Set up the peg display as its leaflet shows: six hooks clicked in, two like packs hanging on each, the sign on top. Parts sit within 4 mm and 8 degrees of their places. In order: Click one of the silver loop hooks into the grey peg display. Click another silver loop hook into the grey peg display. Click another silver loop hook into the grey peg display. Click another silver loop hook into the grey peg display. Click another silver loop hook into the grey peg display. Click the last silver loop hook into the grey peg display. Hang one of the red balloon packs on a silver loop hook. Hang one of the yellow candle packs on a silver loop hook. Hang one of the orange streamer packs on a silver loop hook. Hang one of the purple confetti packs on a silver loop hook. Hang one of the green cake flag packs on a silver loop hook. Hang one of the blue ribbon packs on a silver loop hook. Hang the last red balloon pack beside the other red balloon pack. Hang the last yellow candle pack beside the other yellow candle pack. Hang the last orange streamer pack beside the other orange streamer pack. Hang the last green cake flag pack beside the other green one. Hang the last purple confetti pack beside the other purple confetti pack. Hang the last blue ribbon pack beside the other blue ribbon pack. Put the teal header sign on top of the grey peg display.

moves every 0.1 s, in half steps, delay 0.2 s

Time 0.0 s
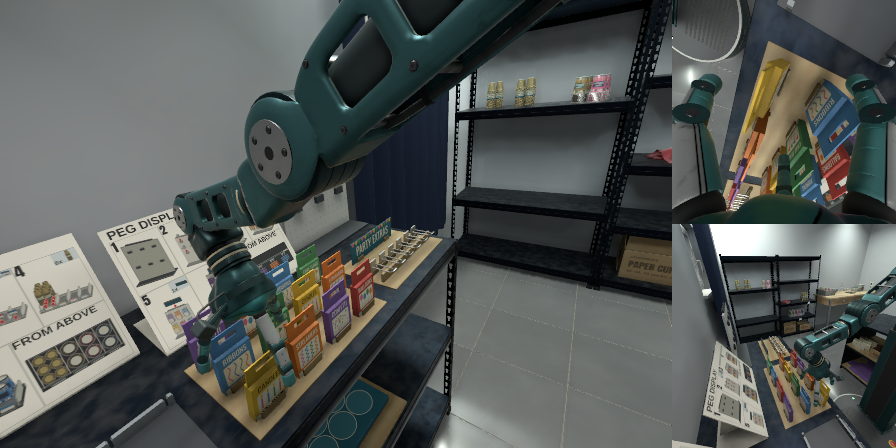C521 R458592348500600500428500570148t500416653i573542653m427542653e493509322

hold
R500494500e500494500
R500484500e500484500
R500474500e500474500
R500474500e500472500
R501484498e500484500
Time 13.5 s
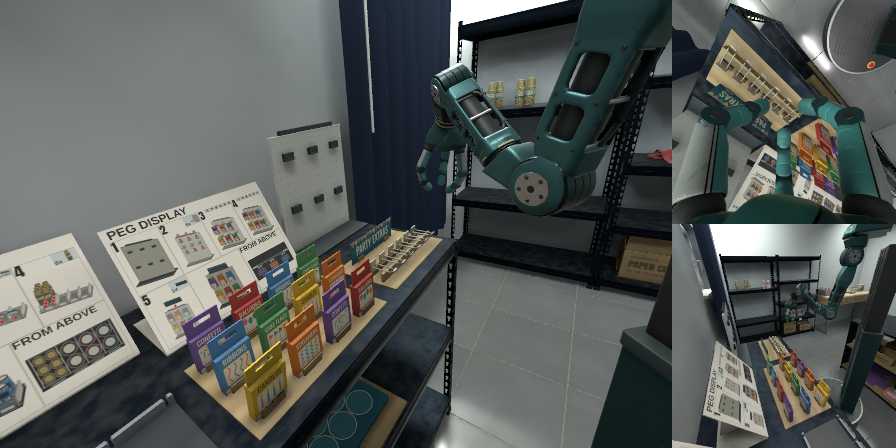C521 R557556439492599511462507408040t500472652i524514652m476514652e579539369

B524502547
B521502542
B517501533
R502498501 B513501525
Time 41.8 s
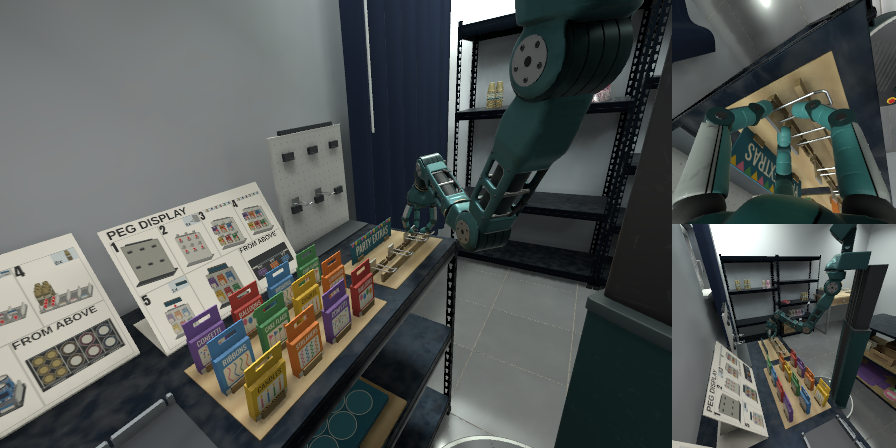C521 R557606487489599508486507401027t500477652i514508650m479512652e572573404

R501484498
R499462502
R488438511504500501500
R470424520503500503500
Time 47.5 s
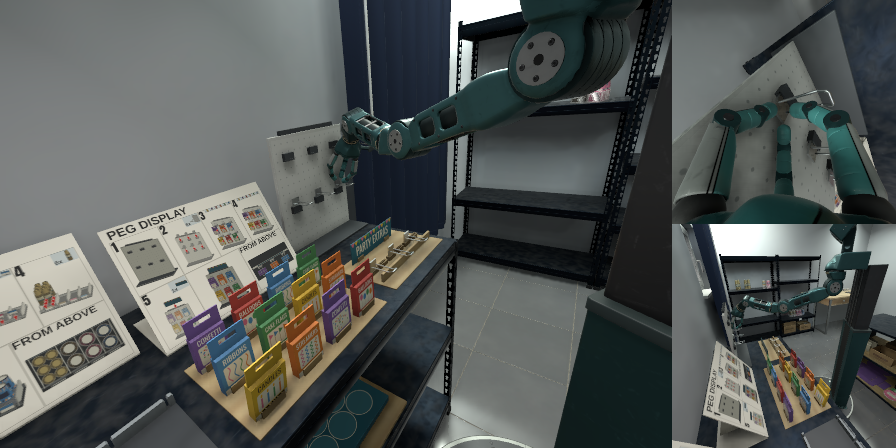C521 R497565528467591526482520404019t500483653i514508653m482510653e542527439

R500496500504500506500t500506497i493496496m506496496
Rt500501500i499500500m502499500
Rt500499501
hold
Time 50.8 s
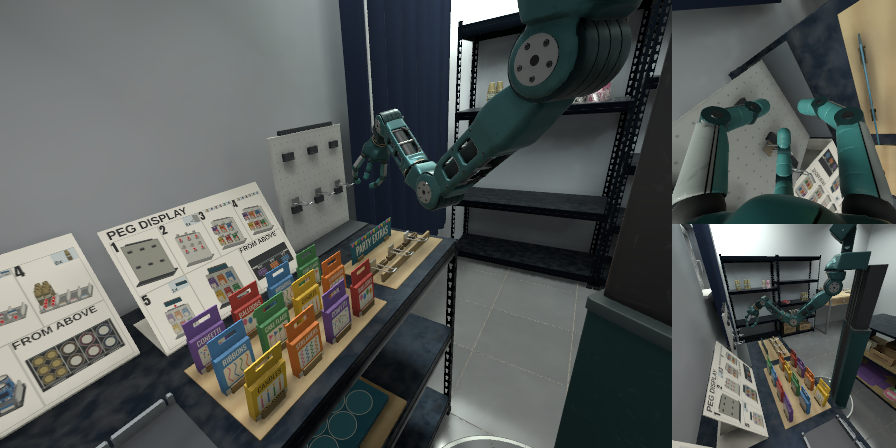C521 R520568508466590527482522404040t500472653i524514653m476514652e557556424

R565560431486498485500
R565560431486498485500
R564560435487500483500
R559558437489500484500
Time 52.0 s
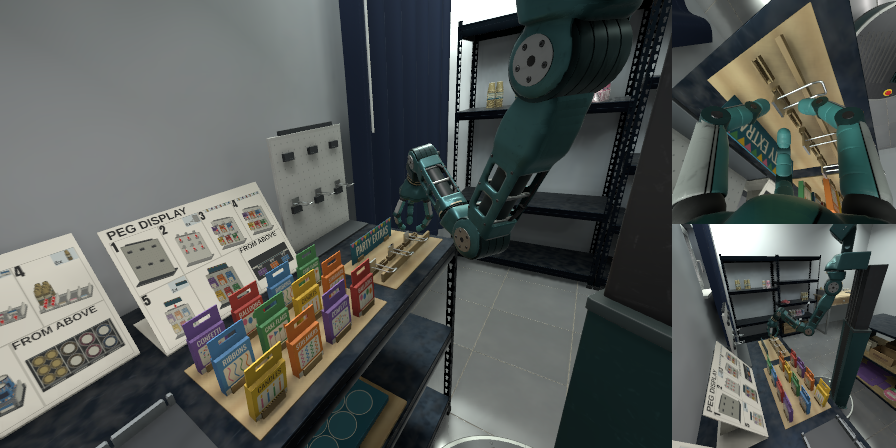C521 R549597477489599509486507401040t500472653i524514653m476514652e569574399

R498528499500502500500
R498532499
R498528499t500503500i497498500m502499500
R500526500t500505500i495497500m507496500
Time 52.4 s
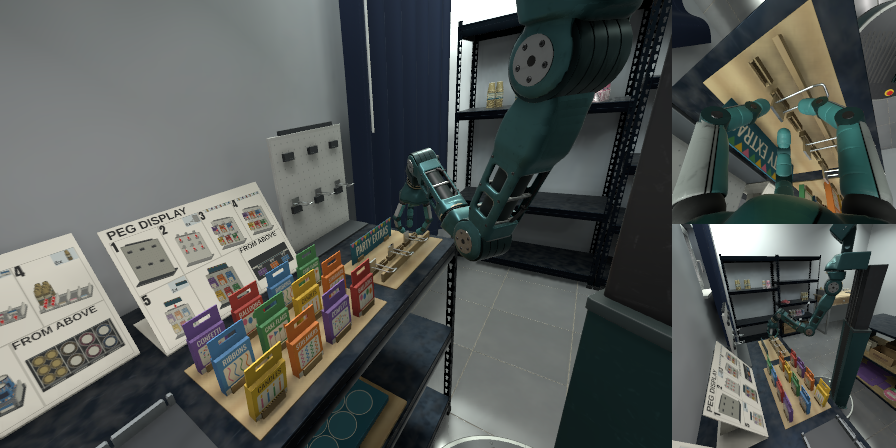C521 R549601477489599509486507401040t500472653i524514653m476514652e570575398

R501522498t500505500m504498500
R501514498t500501500i495497500m499500500
Ri496498500
Rt500505498i498499499m506496498
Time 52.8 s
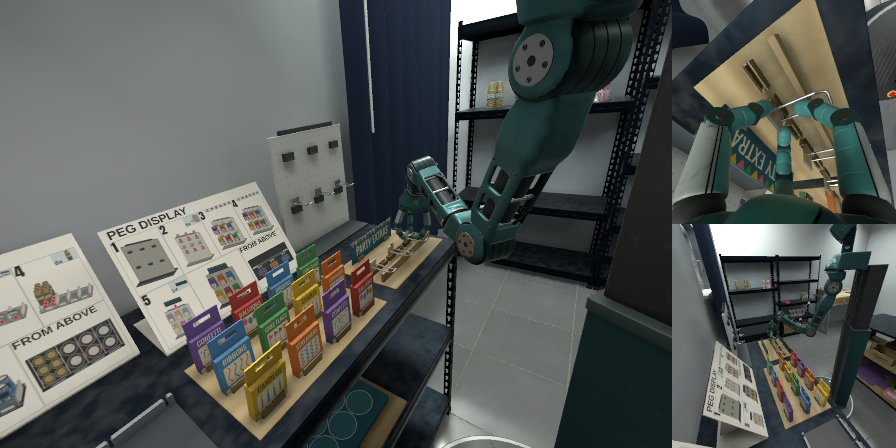C521 R549606476489599509486507401032t500475653i519511652m478513653e570576396

Rt500508497i495497497m511494496
Rt500508497i495497497m511494496
R500500500t500505498i499499499m507496498
R500498500t500504499i503501501m505497499
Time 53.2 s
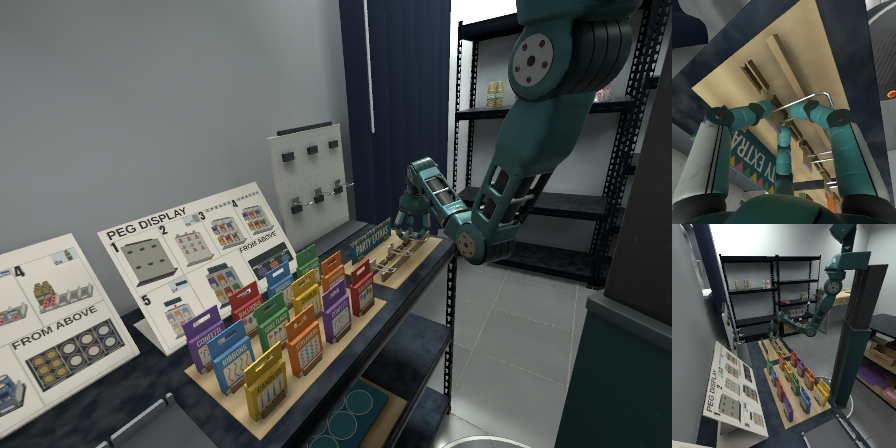C521 R549606476489599509485507401027t500476652i514508650m479512652e570576395

R502482501
R501462503m505497498
R496438507502500501500
R487420513501500503500
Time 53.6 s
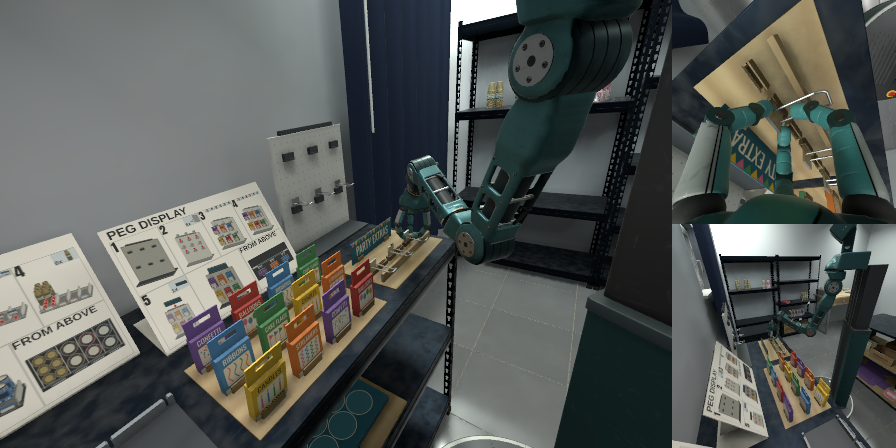C521 R549604476489599509486507401028t500476653i515509651m478513653e570576396

R475410525503500503500
R467410537503500505500
R460410544503500505500
R458410545504500506500
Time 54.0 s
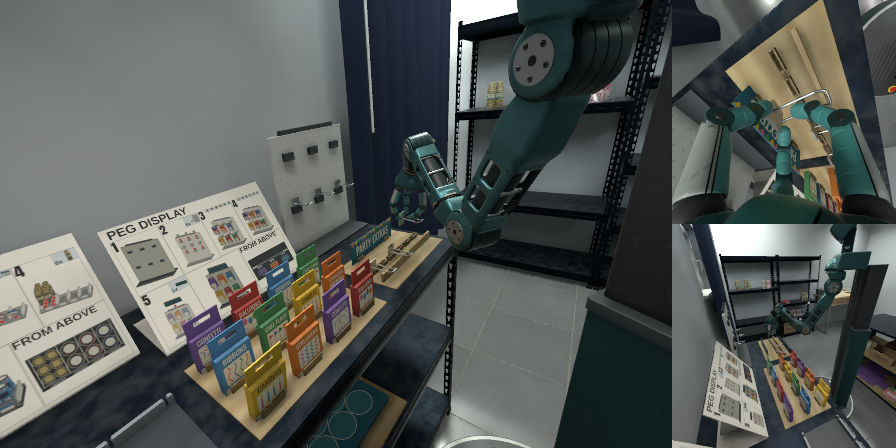C521 R546587480487599511485509402029t500476653i516509651m478512653e567572404

R458412545504500506500
R458414545504500506500
R458412545504500506500
R457412547504500506500
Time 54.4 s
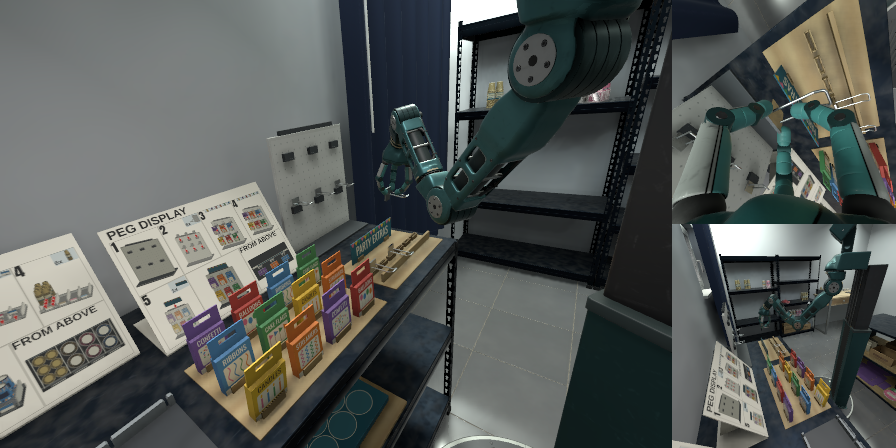C521 R537569490483598513485511402029t500476653i516509651m478512653e561562419

R457412547506500508500
R460412546506500508500
R460410546506498506500
R458410545504498506500
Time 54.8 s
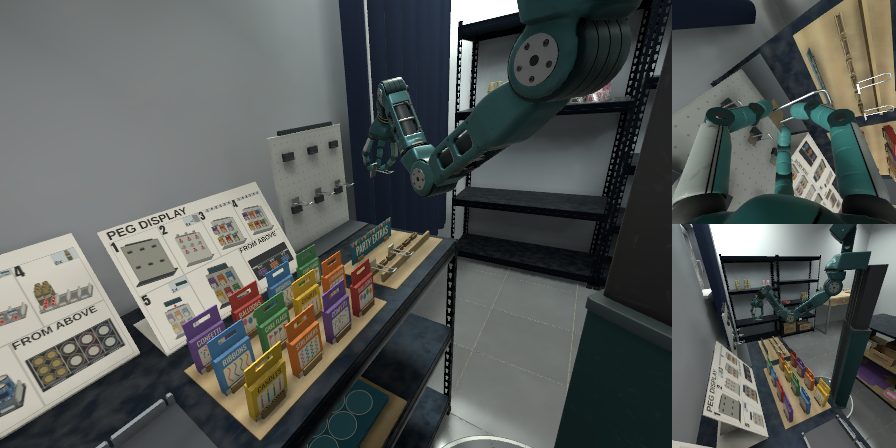C521 R527548501478596517484514402029t500476653i516509651m478512653e553544433

R455414546504500506500
R453416548506500506500
R452424550506500506500
R450436549504500506500i499500499m506496497
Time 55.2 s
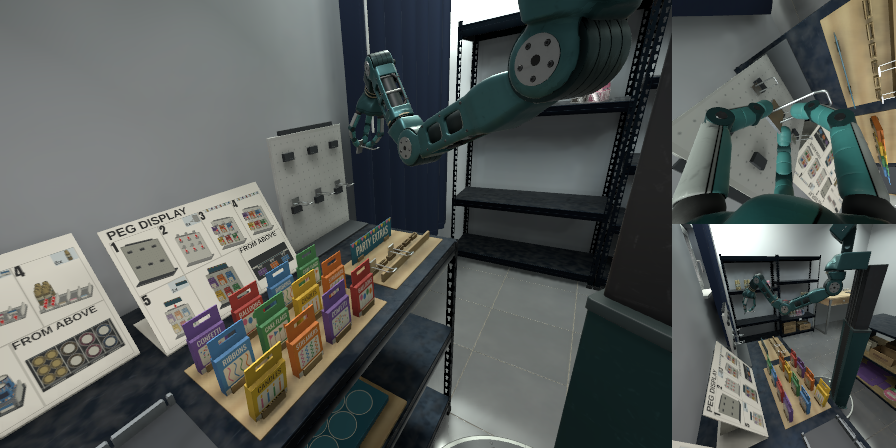C521 R518532510475595519484516402029t500476653i516509651m478512653e548530440

R443460551t500505498i498499499m507495497
R439482550503500503500t500506498m507495497
R449498540t500507497i497499499m508494496
R463504530t500508497i497498499m509494496
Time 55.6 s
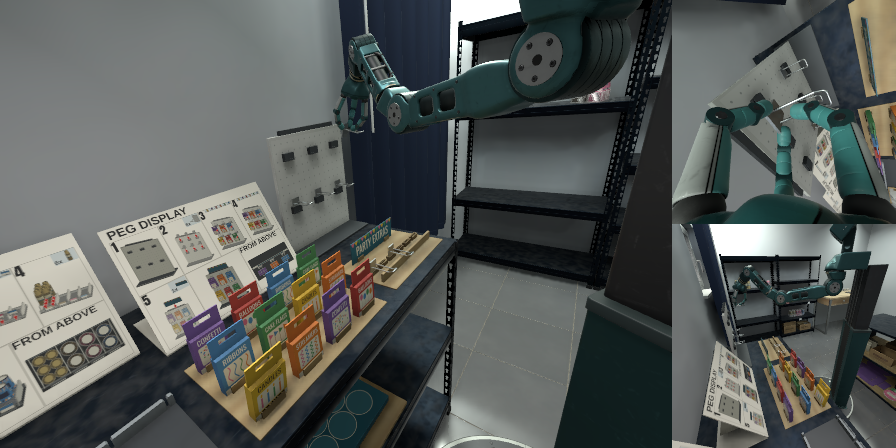C521 R505520522472594521484517403027t500476653i514508650m479512652e542507444

R480504517m509494496
Rm509494496
Rt500506498i501501500m507494497
R502502501t500504499i504502502m505496498
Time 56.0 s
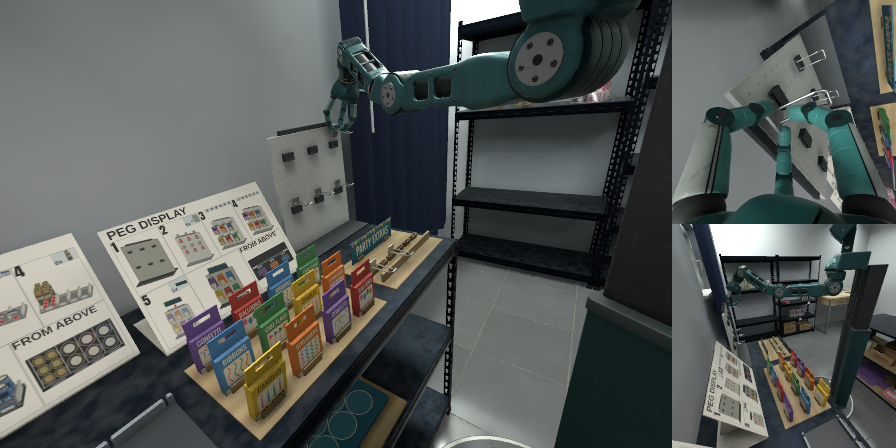C521 R500520526472593521484517403025t500476652i512507649m479512652e540500444

Rt500503499m504496498
Rm504496498
R497504503t500505498m504496498
R492512506501502498500m504496498
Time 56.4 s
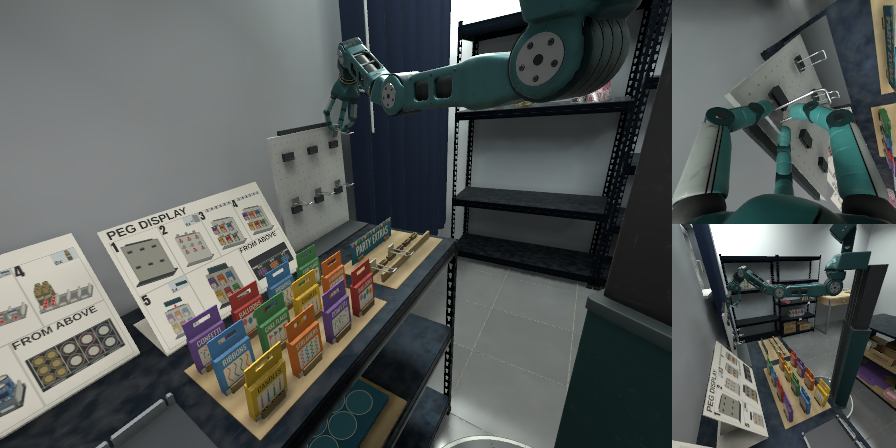C521 R500521526471593522484518403028t500475653i515509651m479512652e540501444

R490516505503504499500m504496498
R492516504t500504499m504495498
R495516503m505495498
R496510505m505495498
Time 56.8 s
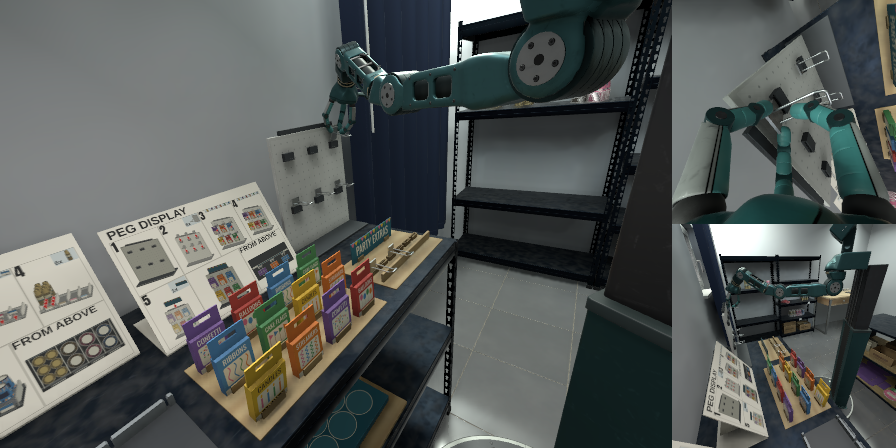C521 R499523527472593523483519403028t500476653i515509651m478512653e539500444

R494508506m504495498
R491506508500500500500m504495498
R492508506m504495498
R495510503m504495498
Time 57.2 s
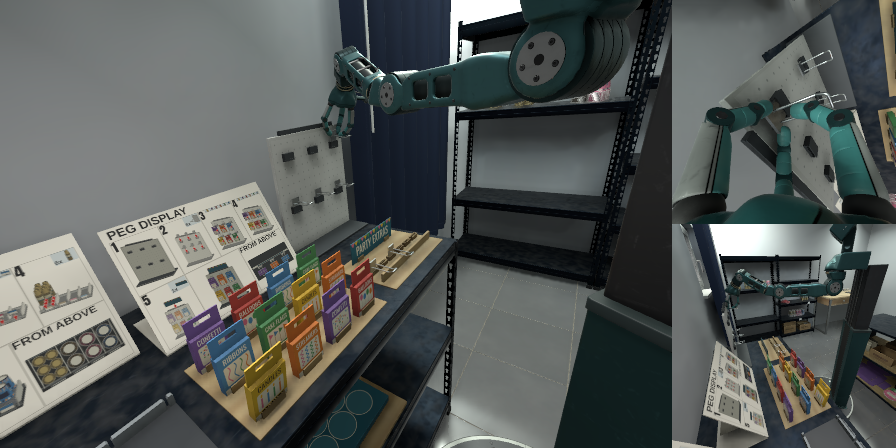C521 R497526528472593523483519403028t500476653i515509651m479512652e539499443

R497512503t500505498m504495498
Rt500506498i499500499m505495498
Ri498499499m505494498
Rt500507497m506494497
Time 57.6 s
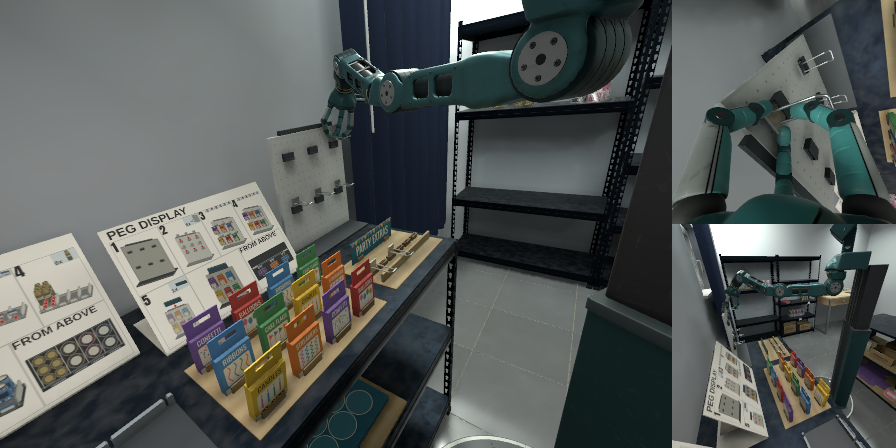C521 R497527528472593523483519403028t500476653i515509651m479512652e539500443

Rt500508497i497499499m507493497
R497506503t500504499i499500500m504496499
Rt500499500i501501500m499500500
R497508503i503501501
Rt500498500i503502501m498501500
Rt500498500i503502500m497501500
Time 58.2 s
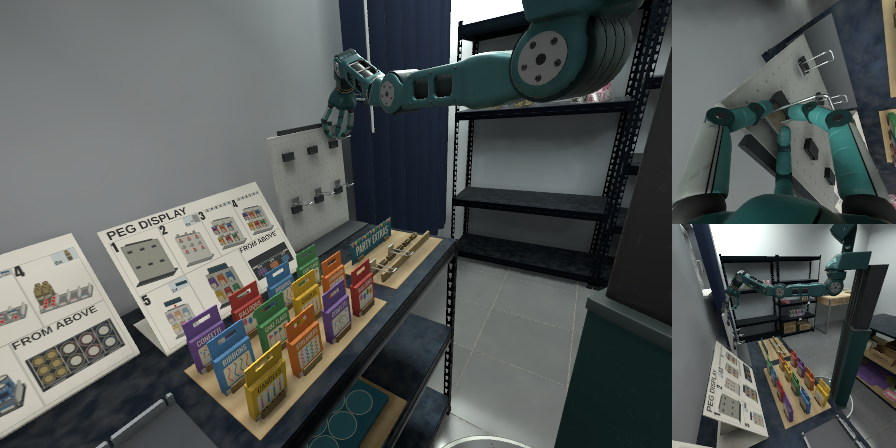C521 R497527528472593523483519403028t500474653i514508650m479512653e539500443

Rt500497500i503502500m497502500
Ri503502500m495503500
hold
R497504501m494503501
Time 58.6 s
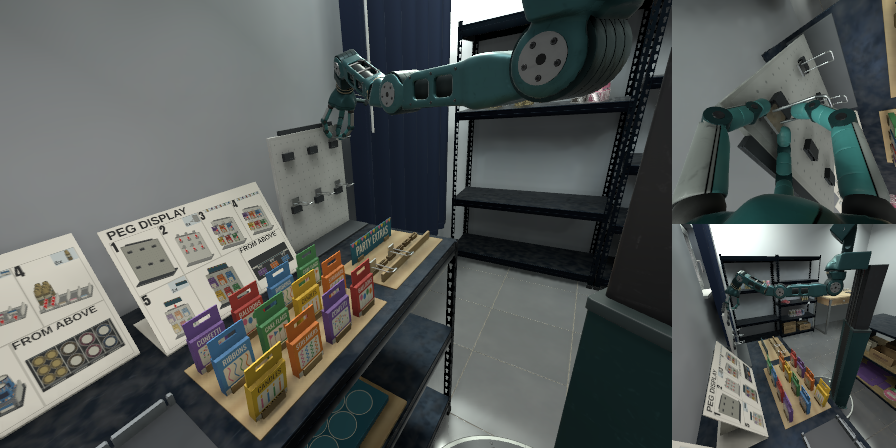C521 R497527528472593523483519403032t500472653i517510650m478512652e539500443

Rm494503501
R498500499m494503502
R498494499m494504502
R498488499
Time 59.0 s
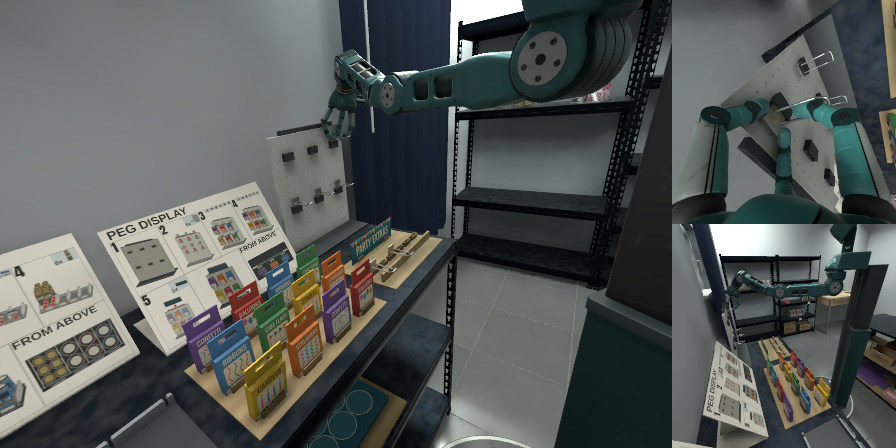C521 R498527528472593523483519403035t500471653i518511650m477513651e539501443

R496480499m495503501
R496478501501500503500t500507499i499500502m504498500
R495484503504500506500t500513499i494497502m510494500
R495490503507500511500t500513500i493496502m510494500
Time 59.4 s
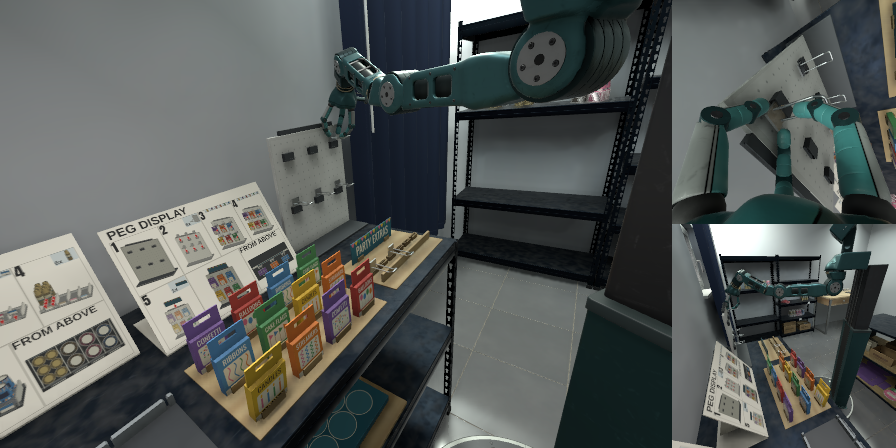C521 R498525528472593523483519403037t500471653i519511650m474515653e539499443

R495494503508500513500t500505500i496498500m510494500
R497494503508500513500t500505500i497498500m505497500
R499492502509500511500t500502499i498499499m501499499
R500496500506500508500t500505498i494496497m504498497
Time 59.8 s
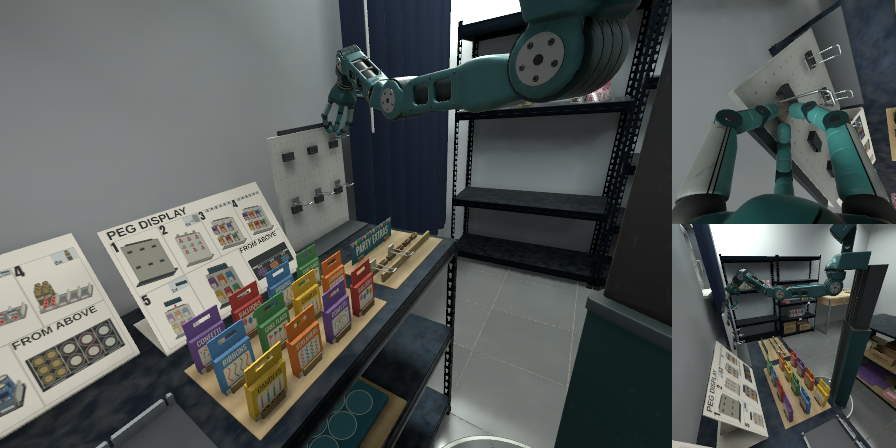C521 R496523529466590527482522404017t500484653i513508653m484509653e540504443

R500498500t500507497i491495496m508496496
Rt500500501i500500501m501500501
Rt500499501i501501501m499500501
Rt500497502i504503502m497501502
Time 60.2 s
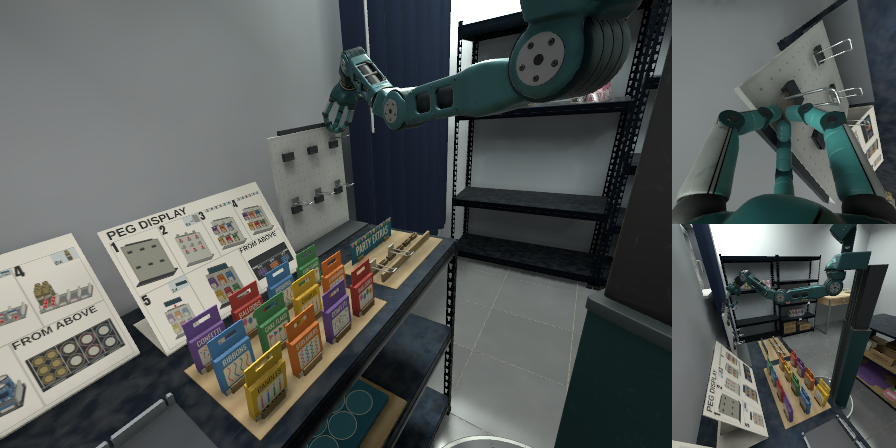C521 R496522529461587531481525405006t500489651i508505650m490506650e541509443

R500502500500498500500
R497510501
R497514503
R499514502
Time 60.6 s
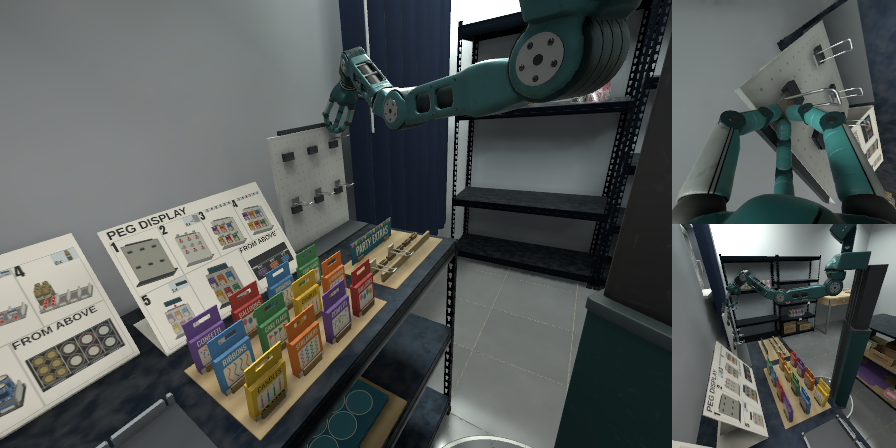C521 R496522529461587531481525405009t500487653i510506652m489507652e541509443

R500514500
R502522501500500500500
R502530501m500500501
R500538500
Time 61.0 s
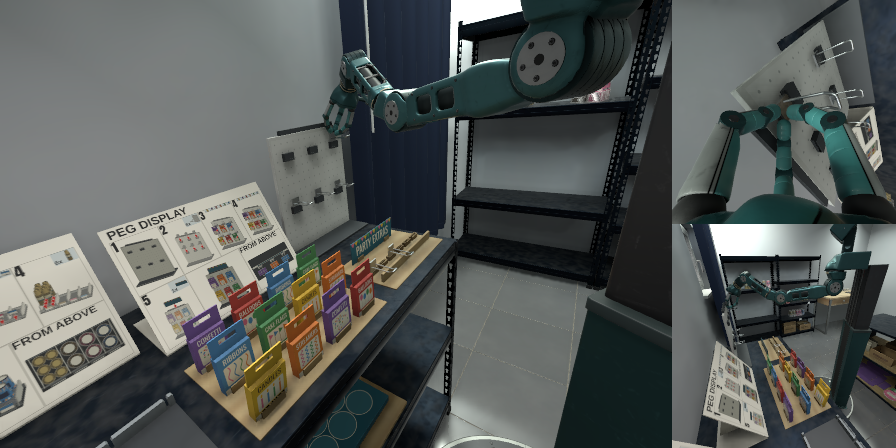C521 R496523529460586531481526405010t500487653i511506652m489507652e541510443

R499540502t500501499
R497538503t500502499
Rt500503498m498501502
hold
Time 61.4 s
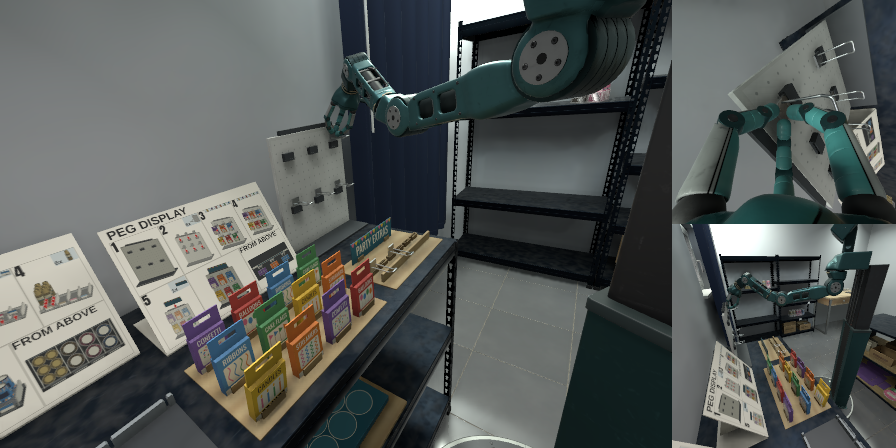C521 R497524529459585533481527406011t500485653i511506652m490506651e542513443

Rt500504499m498501503
R497528503t500503499i499500500m498501502
R497516503t500505498i495497498m503498499
R502502501t500506497i494496497m505497498
R508488494m505497497
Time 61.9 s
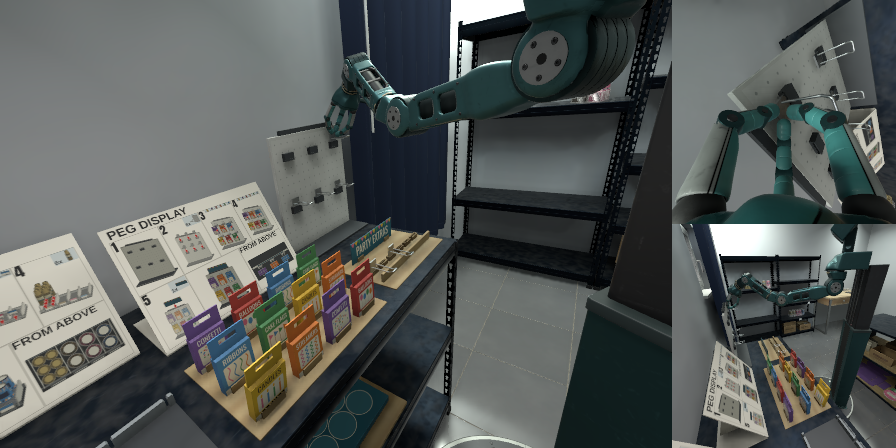C521 R497524529459585533481527406010t500485653i511506652m490506652e542513443

R526476479t500504498i499499499m502499499
R552470458t500493501i507504501m494504501
R569486438498500499500t500485502i515509502m486508502
R570514428495500496500t500484501i517510502m484509502
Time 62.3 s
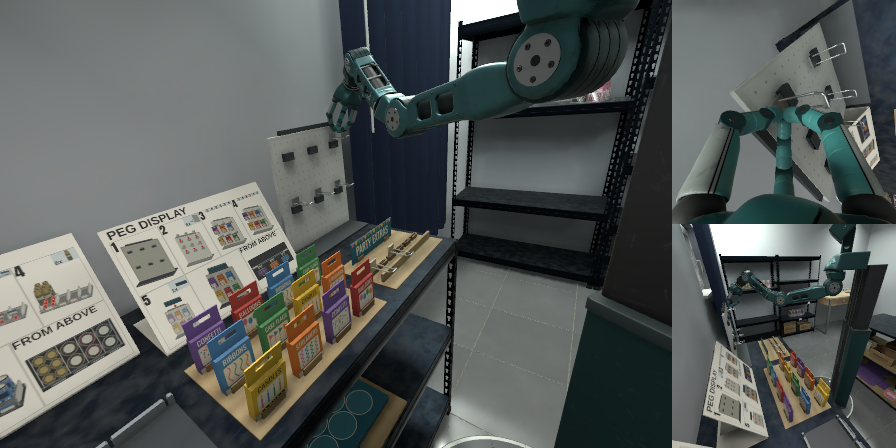C521 R500521526460586531481525405002t500489651i507504650m492504650e542513443

R558544426494500494500
R543566428492500491500t500495500
R532576428491500489500
R526582428491500489500
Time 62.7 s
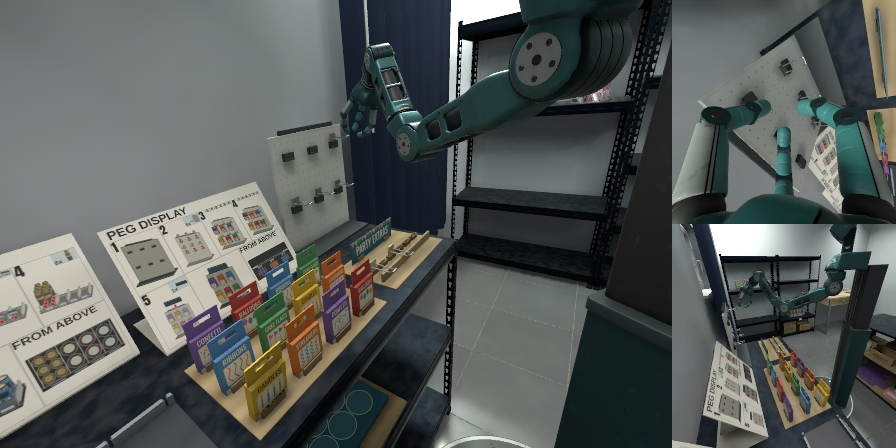C521 R515527510463588529481524405039t500472652i524514652m476514652e548533439

R523584430491498489500
R522586434491498489500
R522586434490500491500
R522586434490500491500
